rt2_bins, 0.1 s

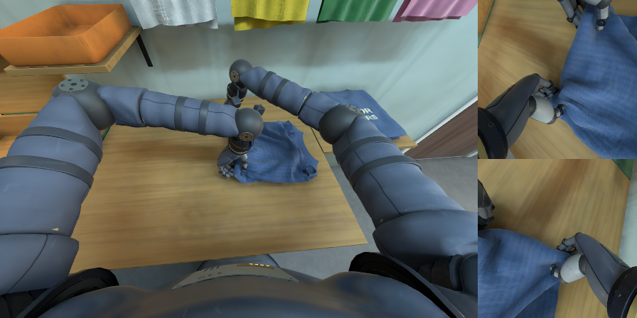R 595 -13 839, -6 -39 -92, 13 91 -39, 21, tips 16 34 121, 21 68 124, 4 73 124, -13 72 122, -28 74 109. L 411 -23 834, -19 -34 -92, -43 -81 39, 15, tips 16 -38 121, 21 -65 124, 4 -70 124, -13 -69 121, -28 -71 109. Base. Head -3 54. Camera 123 -4 1298, 58 -3 -81, -5 -100 0

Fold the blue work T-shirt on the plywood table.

0 128 128 128 128 128 128 219 127 127 128 128 128 128 128 127 128 128 126 128 128 126 128 128 128 128 128 128 128 236 127 128 129 128 128 128 128 129 128 128 129 128 128 129 128 128 128 128 128 128
